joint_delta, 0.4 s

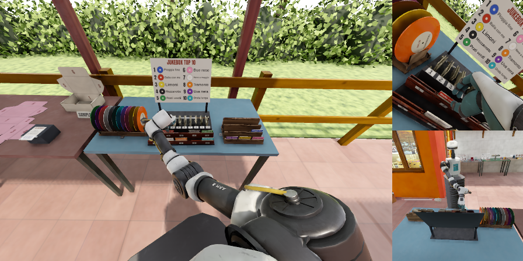R joints 43 -8 57 -31 -63 37, 681 -215 99, 9 -6 -99, 88 -47 11, 13, tips 15 33 124, 24 61 125, 7 61 125, -10 39 65, -22 39 59. Torso joints 355. Base. Head -32 43. Camera 79 -45 680, 60 -38 -70, -52 -85 2

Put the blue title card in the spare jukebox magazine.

R437583654609430418499t500500499i500501500m500501500r500501501l501500500 B500500500
